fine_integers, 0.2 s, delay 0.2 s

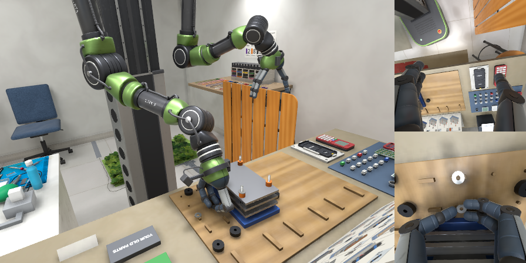R 505 -135 13, 0 0 -100, -98 21 0, 10, tips 0 -14 129, 12 14 130, -12 12 130. L 371 320 221, 0 0 -100, 44 90 0, 126, tips 0 75 145, 12 -74 147, -12 -74 147. Base. Camera 857 -473 429, -71 60 -37, 66 75 -7
50524,-13466,1285,-19765,24409,11,980,0,-1386,12935,1152,1364,13022,-1152,1244,13048,37109,32014,22148,-7150,-30562,-63,12610,0,7518,14543,1152,-7408,14653,-1152,-7407,14654,0,0,0

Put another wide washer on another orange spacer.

50491,-13472,1266,-19739,24423,-5,347,0,-1343,12935,1151,642,13033,-1152,492,13057,37114,32020,22147,-7150,-30561,-63,12610,0,7519,14542,1152,-7410,14652,-1152,-7410,14652,2,-12,-1
